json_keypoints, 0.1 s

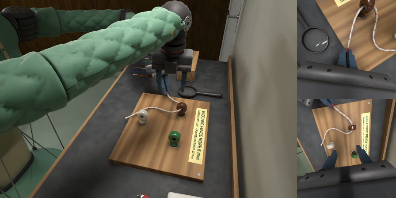R 816 7 996, 0 7 -100, 100 9 1, 60. L 768 176 858, 31 -29 -91, -68 -73 0, 6. Camera 905 -557 1371, -22 77 -60, 96 27 -2
{"right": {"points": [815.8, -0.9, 1115.8, 775.8, 3.7, 995.8, 855.8, 11.2, 996.3]}, "left": {"points": [731.1, 210.0, 966.3, 759.4, 166.0, 857.5, 777.2, 185.1, 857.6]}}

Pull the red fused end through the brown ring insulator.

{"right": {"points": [815.8, -1.1, 1117.5, 775.5, 3.5, 997.6, 855.6, 10.9, 998.0]}, "left": {"points": [719.0, 208.8, 966.1, 749.0, 172.8, 855.2, 761.3, 188.6, 855.2]}}
